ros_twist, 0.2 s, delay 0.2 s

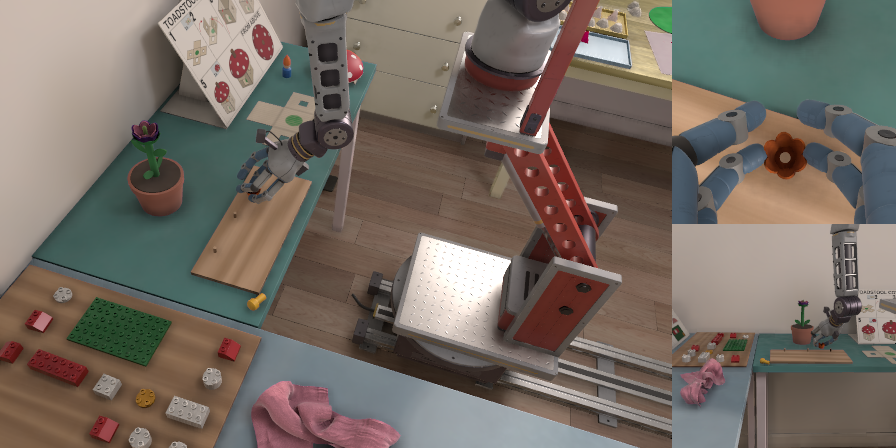R 603 311 67, 66 24 -71, 35 -94 0, 21, tips 18 -20 146, 18 17 145, -18 23 146, -18 -22 147. Camera 236 1086 938, 13 -64 -76, -95 -29 8

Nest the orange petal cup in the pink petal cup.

twist: {linear: {x: 0.011, y: 0.006, z: 0.043}, angular: {x: 0.00, y: 0.00, z: -0.02}}
gripper: {position: 0.021}
thumb: {thumb_x: 0.000, thumb_y: 0.000, thumb_z: 0.000}
index: {index_x: 0.000, index_y: 0.000, index_z: 0.000}
middle: {middle_x: 0.000, middle_y: 0.000, middle_z: 0.000}
ring: {ring_x: 0.000, ring_y: 0.000, ring_z: 0.000}
